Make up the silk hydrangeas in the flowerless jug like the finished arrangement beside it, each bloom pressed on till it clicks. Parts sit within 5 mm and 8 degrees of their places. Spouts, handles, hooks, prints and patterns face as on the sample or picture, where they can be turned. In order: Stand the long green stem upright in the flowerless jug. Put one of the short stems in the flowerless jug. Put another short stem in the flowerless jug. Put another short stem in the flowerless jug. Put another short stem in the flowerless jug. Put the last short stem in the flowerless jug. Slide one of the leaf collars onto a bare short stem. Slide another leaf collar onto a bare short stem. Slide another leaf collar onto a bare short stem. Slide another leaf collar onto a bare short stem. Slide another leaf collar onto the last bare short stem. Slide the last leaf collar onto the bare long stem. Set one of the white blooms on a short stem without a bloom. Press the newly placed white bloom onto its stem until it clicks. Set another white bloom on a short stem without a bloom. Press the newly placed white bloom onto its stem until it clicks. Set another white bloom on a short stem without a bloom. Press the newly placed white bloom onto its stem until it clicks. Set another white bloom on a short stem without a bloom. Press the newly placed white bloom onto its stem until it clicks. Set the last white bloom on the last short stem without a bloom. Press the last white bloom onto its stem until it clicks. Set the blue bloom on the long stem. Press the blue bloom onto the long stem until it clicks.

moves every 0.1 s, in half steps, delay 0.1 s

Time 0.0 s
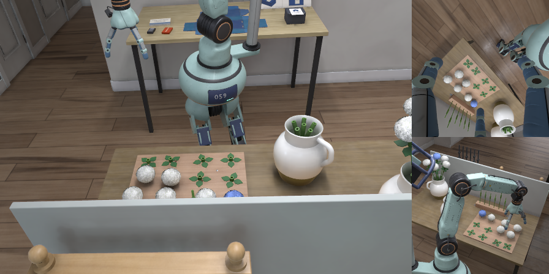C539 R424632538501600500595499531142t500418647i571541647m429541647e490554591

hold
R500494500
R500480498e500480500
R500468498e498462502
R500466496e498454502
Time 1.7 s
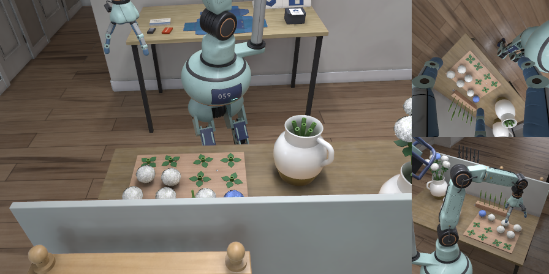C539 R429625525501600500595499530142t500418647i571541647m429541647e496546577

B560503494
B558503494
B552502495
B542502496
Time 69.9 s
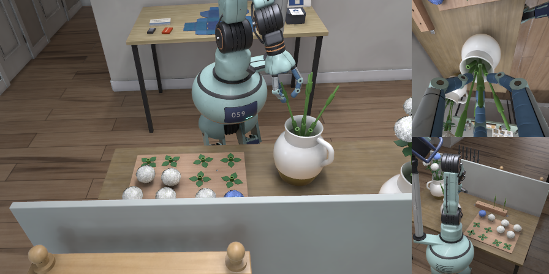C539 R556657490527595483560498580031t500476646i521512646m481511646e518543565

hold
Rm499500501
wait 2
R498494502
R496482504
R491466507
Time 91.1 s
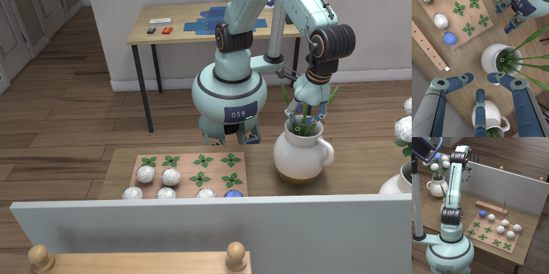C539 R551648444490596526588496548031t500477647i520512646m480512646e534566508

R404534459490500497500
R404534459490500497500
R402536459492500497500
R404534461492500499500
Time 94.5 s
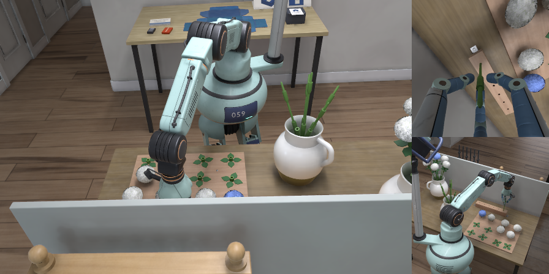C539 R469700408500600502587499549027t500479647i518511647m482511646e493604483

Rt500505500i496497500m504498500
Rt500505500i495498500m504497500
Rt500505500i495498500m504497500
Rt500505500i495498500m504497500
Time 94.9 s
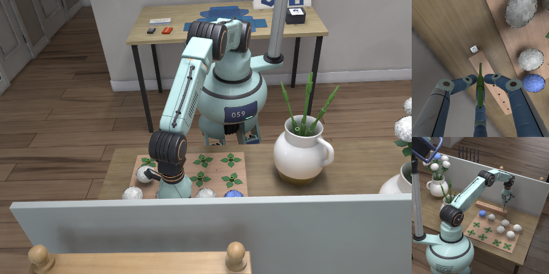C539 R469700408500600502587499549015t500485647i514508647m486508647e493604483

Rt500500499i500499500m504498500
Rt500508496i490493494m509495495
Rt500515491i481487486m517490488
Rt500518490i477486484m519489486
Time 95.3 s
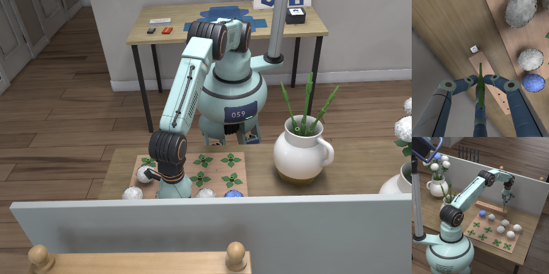C539 R469700408500600502587499549009t500487646i512507647m490505646e493604483

Rm518490487
hold
Ri479486485
hold
R500496500
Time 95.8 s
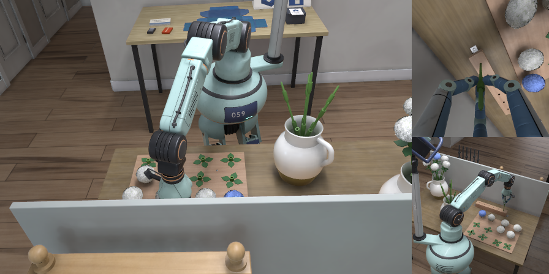C539 R469700408500600502587499549007t500488646i511507646m491505645e493604483

R500490500
R500480500
R500466500
R500456500
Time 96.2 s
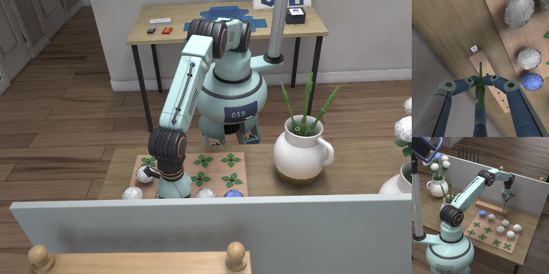C539 R469695408500600502587499549007t500488646i511507646m491505645e494602484

R500450498
R500448498
R500454500i480485485m518491488
R500462500
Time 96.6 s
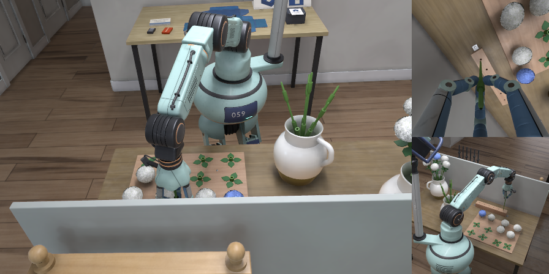C539 R469685407500600502587499549007t500488646i511507646m491505645e494597486

R500474500
R500486500
hold
hold
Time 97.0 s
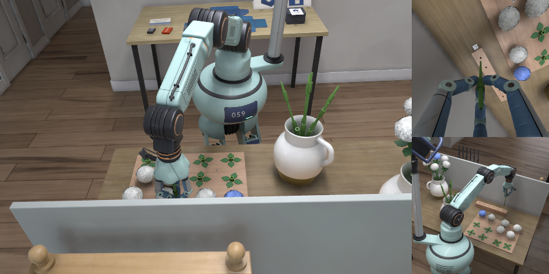C539 R469681407500600502587499549007t500488646i511507646m491505645e494596486

hold
R509494505502500498500
R524488515
R545476527504500496500
R566466540505500494500i480484485
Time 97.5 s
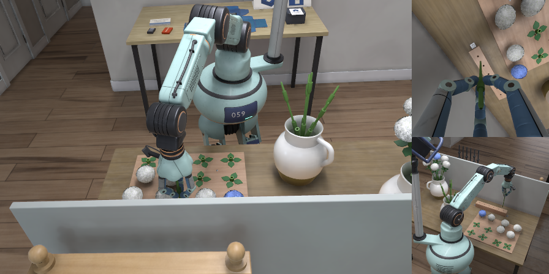C539 R474678411502600503587497549007t500488646i511507646m491505645e497591488

R579458547507500493500t500518490i478483483m518491487
R583456552507500493500
R587456552507500493500t501520488i475482480m521489485
R588454554509500493500t501523486i473481477m523488482
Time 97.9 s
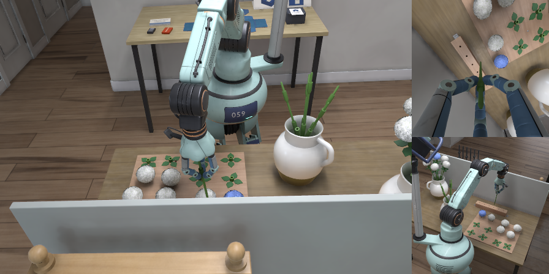C539 R492669422507600507587491548007t500488646i511507646m491505645e506577496

R588454554509500493500t501524485i472480475m524487481
R587454552507500491500
R589454552507500491500t501523485
R588454554509500491500
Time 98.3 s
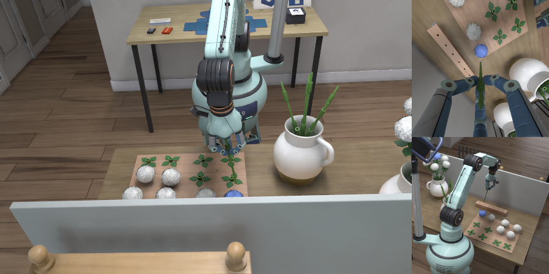C539 R511659434512599512586484548007t500488646i511507646m492505645e513566506

R588454554509500491500
R587454552509500493500
R589454552509500493500
R587456552507500491500
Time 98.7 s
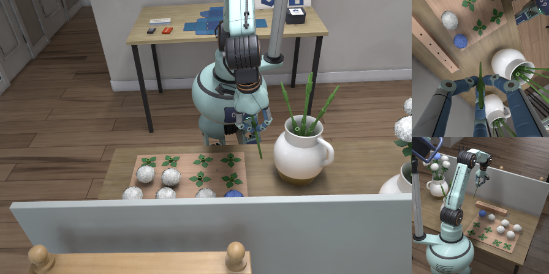C539 R530649446517597518585477546007t500489646i511507646m492505645e520558516

R585456552507500491500
R587456552507500493500
R581464547507500493500
R572476542507500493500
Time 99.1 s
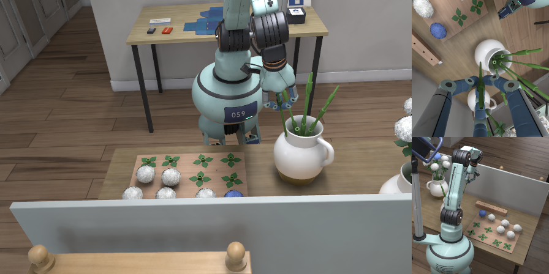C539 R549640457522595522584470545007t500489646i511507646m492505645e524553525

R547498528
R524516515t501521487i474480478m521489485
R507514505t501519489i477482481m518491488
Rt501517491i480483484m515492491
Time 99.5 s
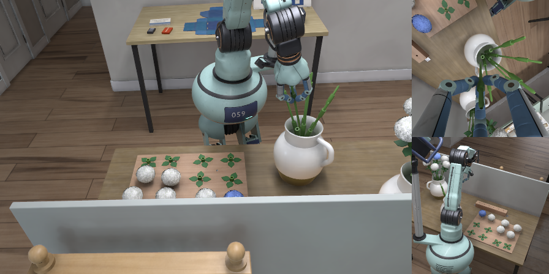C539 R555641462523594524584468545007t500489646i511507646m492505645e526553527

R500502500500500498500t501517491
Rt501517490m515492490
hold
R498500502
R497502506
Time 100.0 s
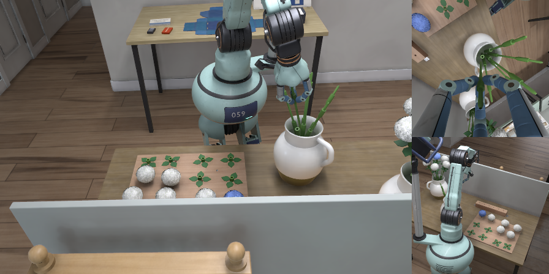C539 R555642462524594524583467545007t500488646i511506646m491505645e526553527

R497504510500498502500
R496506514
R496508518
R496508514
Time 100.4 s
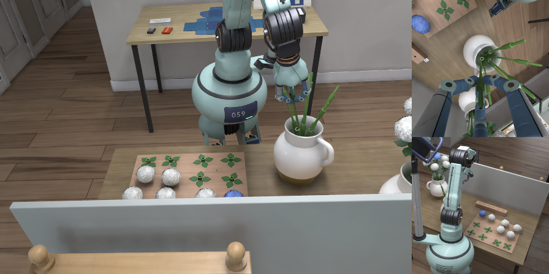C539 R555643464523594524583468545007t500488646i511506646m491505645e525552529

R499508508
hold
R500502500500500502500
Rt501518490i479483483m515493491
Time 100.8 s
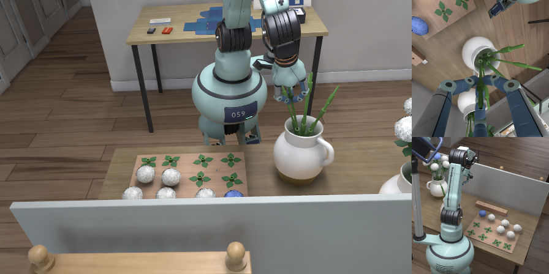C539 R554644466523594524583468545007t500488646i511506646m491505645e525551529

Rt501518490
Rt501518490m514493491
R502500500t501518490
R504502500t501518489
R504504500t501518489
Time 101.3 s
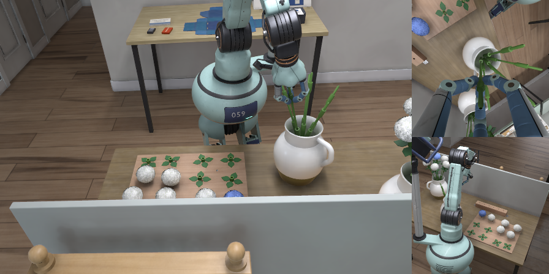C539 R554644466522595524584469545007t500488646i511506646m491505645e525551529

R502506502t501518490
R502508502t501518490
R502510502t501518490
R504510502t501518490
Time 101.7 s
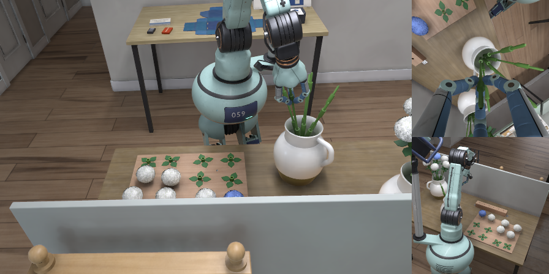C539 R555646466522595524584469545007t500488646i511506646m491505645e526552529

R504510502t501518490m514493492
R502512502t501518490
R502512502t501518490
R502510502t501518489
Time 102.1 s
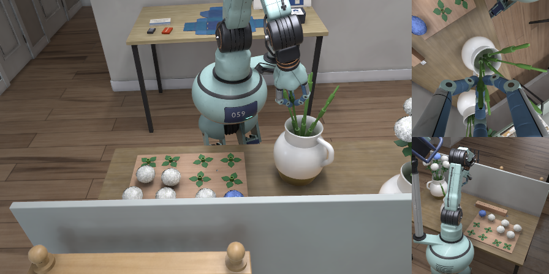C539 R556648467522595524584469545007t500488646i511506646m491505645e526552528

R504510502t501518489
R504510504t501518489i478482482
R502510504t501518489
R502510502t501518490m513493492
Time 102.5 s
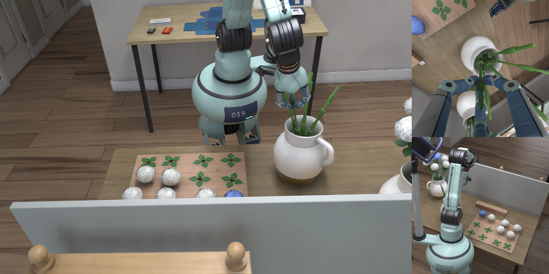C539 R556650467522595524584469545007t500488646i511507646m491505645e526552528

R504510502t502518490
R504510502t502518489
R504510502t502518489
R502510502t502518489
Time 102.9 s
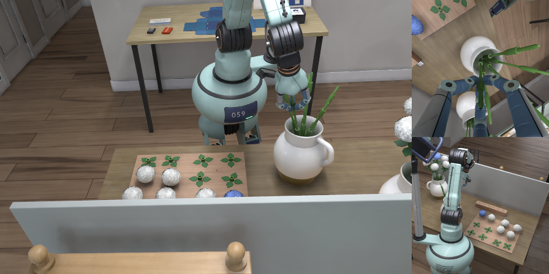C539 R557653468522595524584469545007t500488646i511506646m491505645e527552527

R502512502t502518489
R504512502t502518489
R504510502t502518489
R504510502t502518489
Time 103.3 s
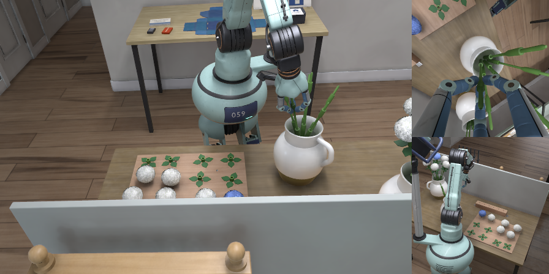C539 R558655468522595524584469545007t500488646i511507646m491505645e527553527

R502510502t502518489
R502510502t502518489
R502510502t502518489
R500500500t502521487i475480478m516491489
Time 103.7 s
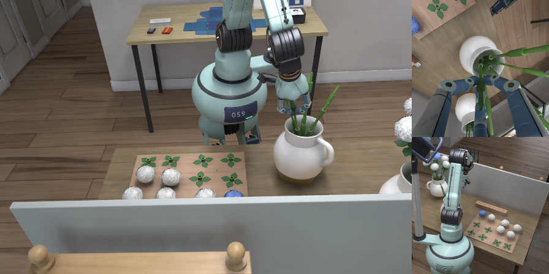C539 R558657469522595524584469545007t500488645i511506646m491505645e527553526

Rt502523486i473480476m518490488
Rt502523486
Rt502522486
Rt502522486i473479476
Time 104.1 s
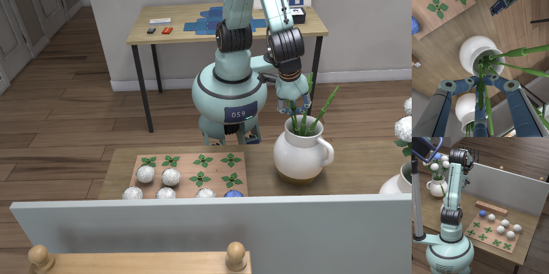C539 R558657469522595524584469545007t500488645i511507646m491505645e527553526

Rt502522486
Rt502521488i474482479m516491490
Rt501510495i488490492m508496496
Rt500499500i501500500m499500500
Rt500497500i502501500m498501500
Rt500496500i504502500m496502500
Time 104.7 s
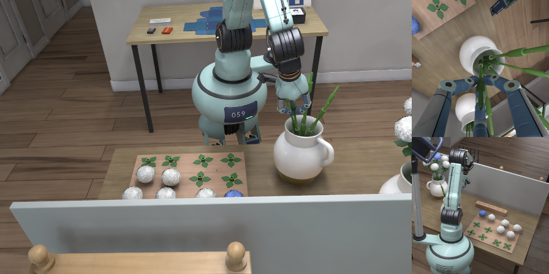C539 R558657469522595524584469545010t500487646i512508646m490505645e527553526

Rt500491500i508504500m491506500
Rt500490500i508504500m491506501
Rt500493500i505503500
hold
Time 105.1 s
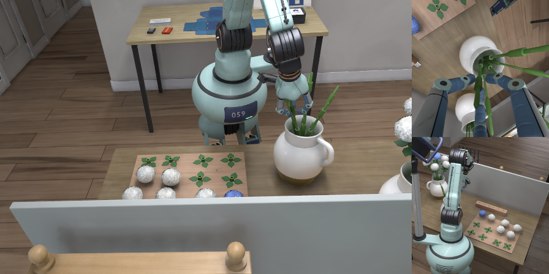C539 R558657469522595524584469545028t500478646i519511646m482510646e527553526

Rt500500501
hold
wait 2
R498488498
R494476495
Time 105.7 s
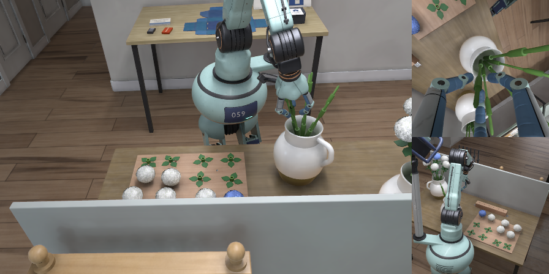C539 R558656469522595524584469545031t500477647i520512646m480511646e527553527

R489460491
R487450486
R486444484
R479448486500504500500
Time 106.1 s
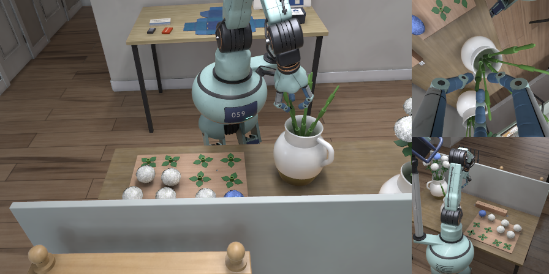C539 R556647466522595524584469545031t500477647i520512646m480511646e526552529

R460476493502514504500
R444512500503524510500i501500501m499501501
R435542505501530512500
R435560509500532514500
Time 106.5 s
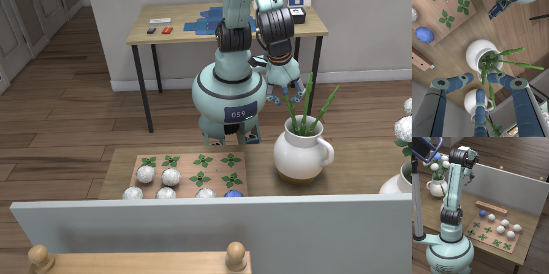C539 R546645465521595522590473534031t500477647i521512647m480512647e523551531

R436566513500532514500
R436568513500534514500t500499500
R436568513499534512500
R434568513499534512500
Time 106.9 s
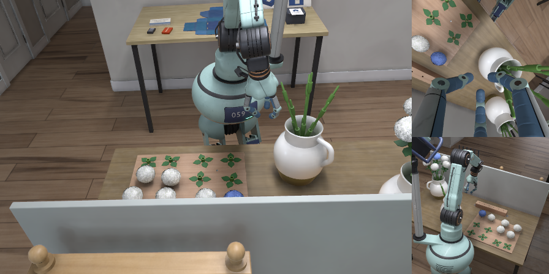C539 R532659467517597517598482510032t500476647i521512647m479512647e520551529

R436566511499532512500
R436568511499534512500t500499500m499500500
R436568513497534512500
R436566513497532512500
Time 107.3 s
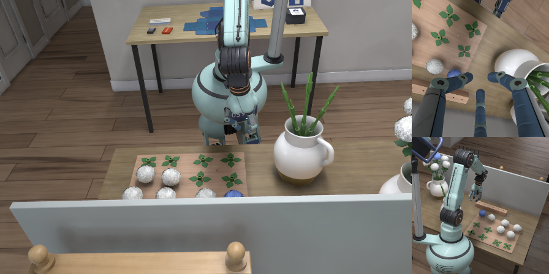C539 R518674470513598513598489485033t500475647i521512647m479512647e517554524

R436568513497534512500
R438566511497534510500i501501500
R436568513497534510500
R436568511497534510500
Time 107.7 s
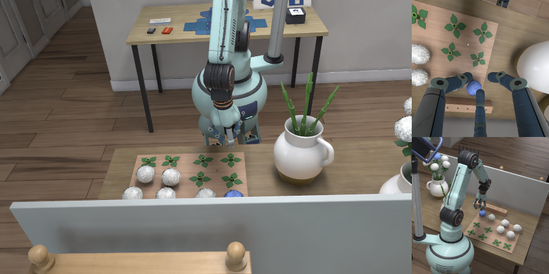C539 R503689472508599508592496460034t500475647i521512647m478512647e511558516

R436568513495534509500
R436568513495534509500t500499500
R436568513495534507500
R438568511495534507500
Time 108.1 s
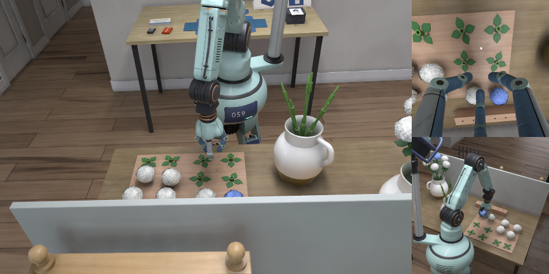C539 R489704474504600504578500438035t500474647i522513647m478512647e502566508

R450570510495526507500
R467566506495518506500
R483552504
R494534501
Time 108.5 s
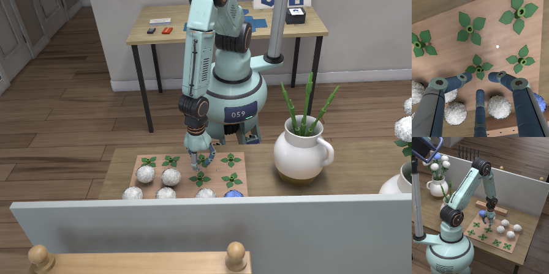C539 R480719476500600500566500425035t500474647i522513647m478512647e495576500

R500516500500500500500
hold
hold
hold
R500506500t500501500
